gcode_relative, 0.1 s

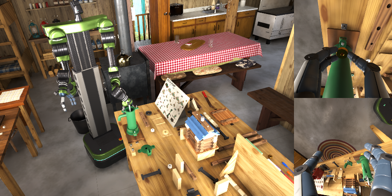R 523 -369 370, 29 0 -96, -69 69 -21, 106, tips 0 -62 145, 12 61 146, -12 61 146. L 621 56 140, 13 -5 -99, 31 95 -1, 21, tips 0 19 145, 12 -21 146, -12 -18 146. Base. Camera 1888 -594 1190, -70 47 -54, 59 81 -7

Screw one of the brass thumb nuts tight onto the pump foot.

T2 G91 G1 X0.0 Y0.0 Z0.0 A0.0 B0.0 C0.0 S6.4
T2 M100 (thumb) 0.0 1.0 0.0
T2 M100 (index) 0.0 -1.0 0.0
T2 M100 (middle) 0.0 -1.2 1.0
